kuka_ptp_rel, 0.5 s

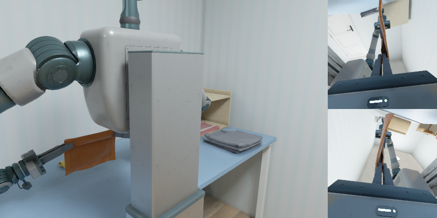R joints 27 59 -81 106 4 59 26, 338 -117 208, -4 95 31, -99 -1 -11, 5. L joints 32 57 -86 106 4 59 28, 341 104 209, -10 -95 30, 99 -7 11, 5. Torso joints 832. Base. Camera -556 467 563, 68 -70 -22, -71 -70 1

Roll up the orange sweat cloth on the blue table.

R: PTP_REL {A1 0.76, A2 -0.97, A3 3.12, A4 -1.56, A5 -7.56, A6 1.96, A7 -10.91}
R: GRIP(4.5)
L: PTP_REL {A1 0.68, A2 -0.85, A3 3.16, A4 -1.29, A5 -7.70, A6 1.49, A7 -11.24}
L: GRIP(4.5)
